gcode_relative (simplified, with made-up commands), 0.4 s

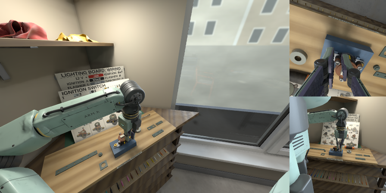R 553 -134 102, 16 6 -98, -39 92 -1, 12. Base. Camera 236 -44 485, 77 -43 -47, -48 -87 0

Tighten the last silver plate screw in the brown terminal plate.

G91 G1 X4.9 Y-4.4 Z-0.1 A0.1 B0.1 C39.3 S12.4
